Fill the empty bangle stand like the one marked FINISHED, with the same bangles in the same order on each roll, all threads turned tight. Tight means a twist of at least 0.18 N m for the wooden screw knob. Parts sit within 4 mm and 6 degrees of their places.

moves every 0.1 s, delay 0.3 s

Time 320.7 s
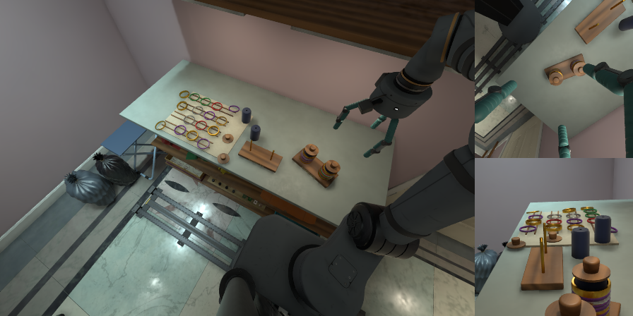C561 R597619336500600501413500550128e584540278

hold
R500503500
R500510500e500509500
R500518500e500518500
R500523500e500522500
R500525500e500521500
R500523500e500521500
R500519500e500520500
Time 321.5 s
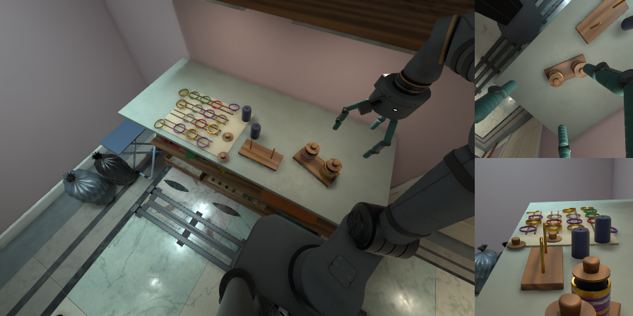C561 R597620336500600501413500550128e584540278

R500514500e500520499
Re500513499
R500501500
hold
hold
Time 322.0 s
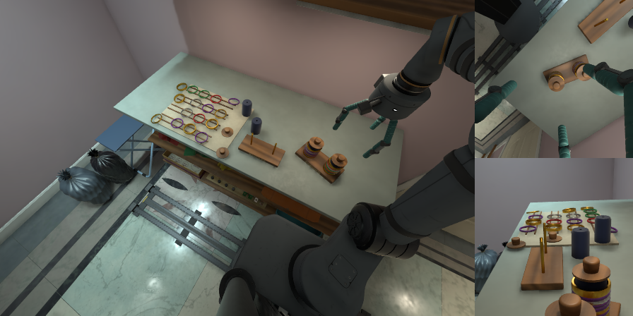C561 R597619335500600501413500550128e584540278

hold
hold
R501504501500497500500
R504512503500491500500
R506522506499483500500e510504509
R507532508499476499500e514507512
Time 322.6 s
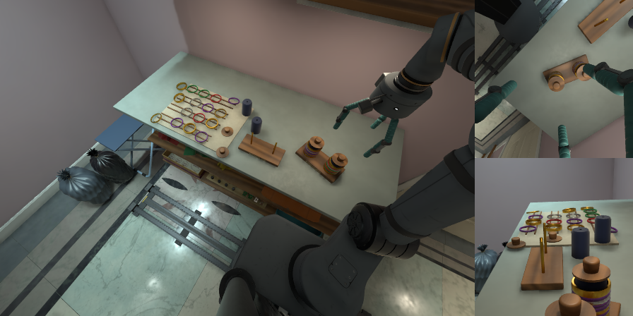C561 R597619336500600501413499550128e584540278

R507540508500471500500e514510513
R504544506501469501500e513512512
R501546504501469501500e511514511
R499542500501473500500e508514509
R497534498501478500500e505512505
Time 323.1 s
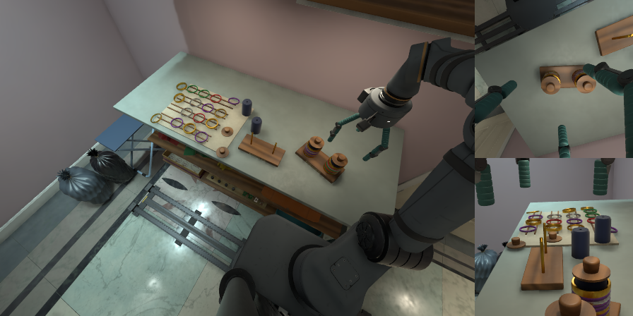C561 R600635339500600499401500511128e589543284

R497522498501486501500
R499510499501494501500
R500503500
hold
R500500500500500500500
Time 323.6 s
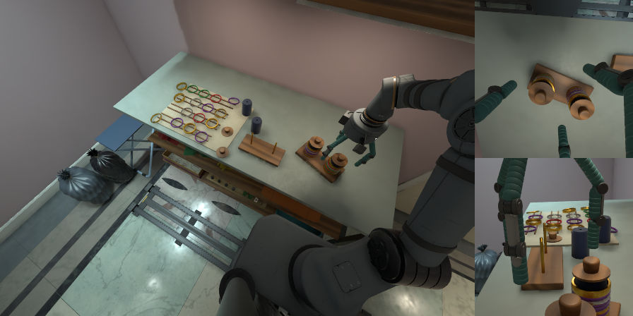C561 R599653339500600500404500471128e593550289

hold
B500503500
B500510500
B500520500
B500531500
B500541500
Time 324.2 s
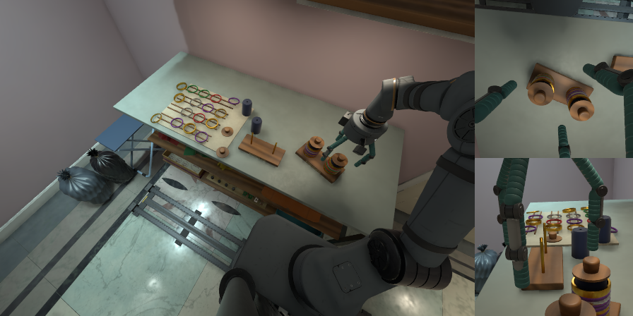C561 R599653339500600500404500470128e593550289

B500548500
B500554500
B500561500
B500564500
B500566500
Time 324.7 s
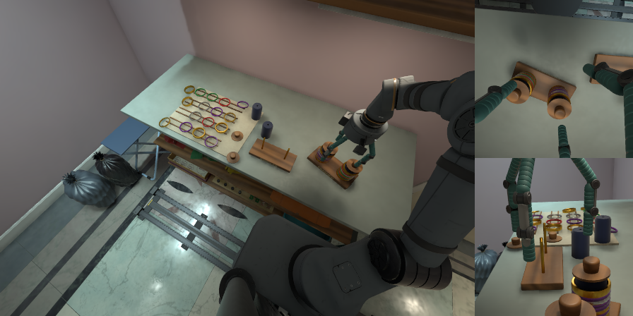C561 R599653339500600500404500470128e593550289

B500567500
B500566500
B500563500
B500559500
B500554501
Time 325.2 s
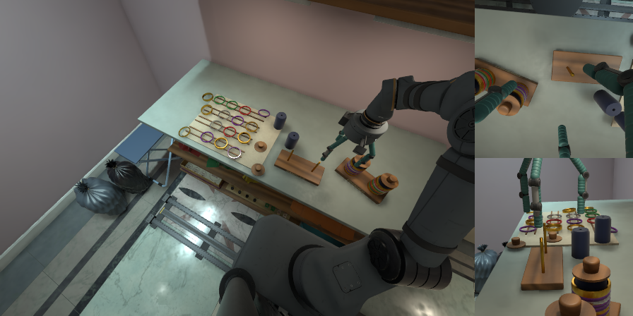C561 R599653339500600500404500470128e590550291

B500547501
B500539500
B500529500
B500520500
B500510500
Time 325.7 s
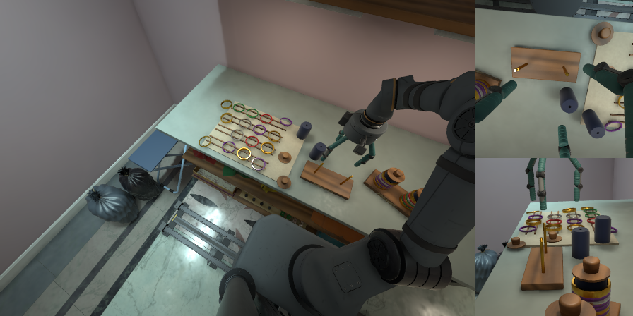C561 R600653339500600500404500471128e593550289

hold
hold
hold
hold
hold
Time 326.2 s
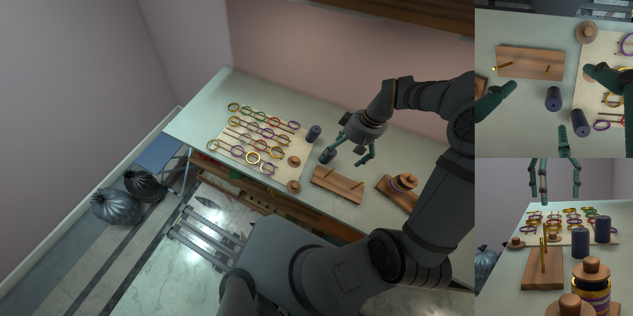C561 R600653339500600500404500471128e593550289

hold
hold
R503506507500500500460
R506512515500500500460
R510519523500500500460
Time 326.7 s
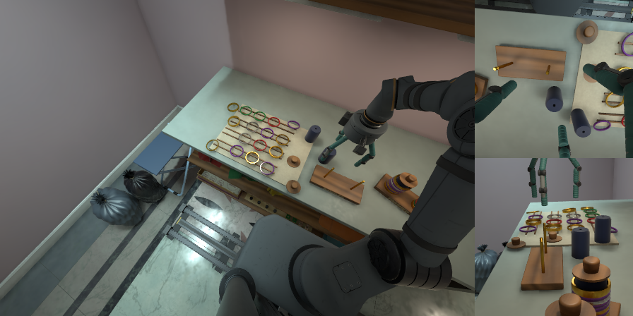C561 R599653339500600500404500471128e593550289

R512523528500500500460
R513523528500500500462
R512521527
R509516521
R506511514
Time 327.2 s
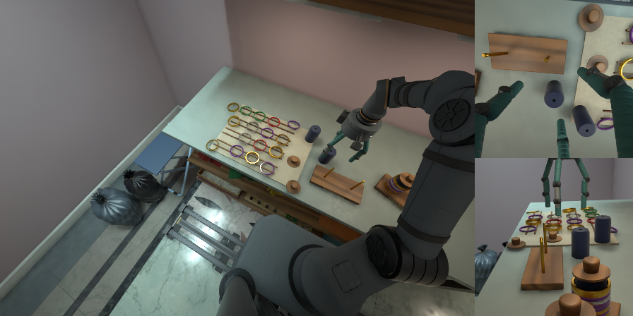C561 R603661348500600499404500471105e595557299

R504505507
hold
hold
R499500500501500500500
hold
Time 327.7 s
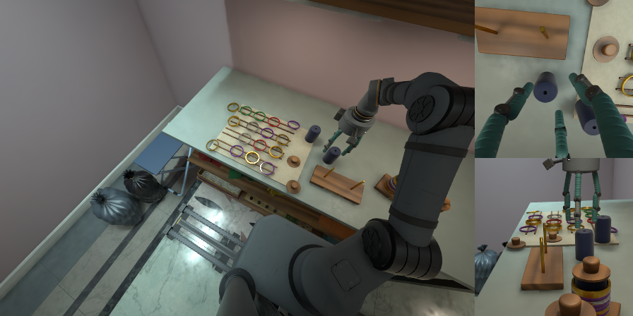C561 R608669358500600499404500470076e598565309

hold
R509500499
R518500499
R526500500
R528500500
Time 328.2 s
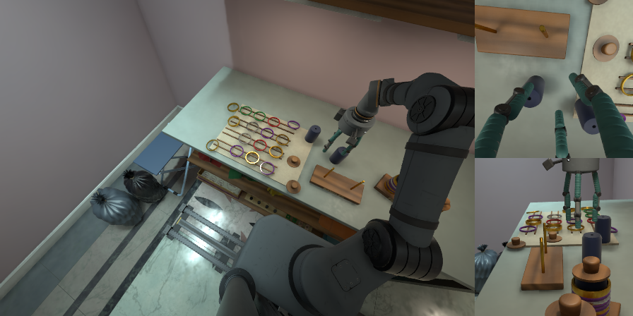C561 R608669358500600500404500470076e598564309

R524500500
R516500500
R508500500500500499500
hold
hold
